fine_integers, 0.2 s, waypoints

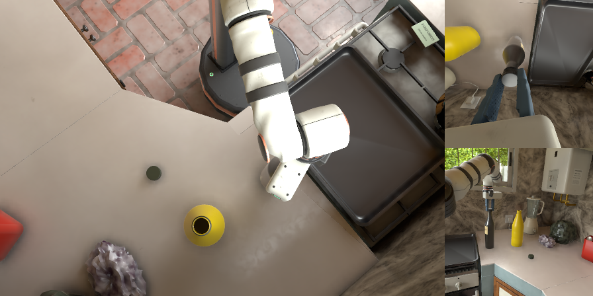R 497 -378 300, 0 1 -100, -36 93 1, 31. Camera 510 -570 1030, -15 12 -98, 62 78 0
49705,-37771,29992,5677,-30898,-153,3060

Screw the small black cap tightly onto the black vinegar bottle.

49755,-37821,29887,5660,-30843,-83,4670
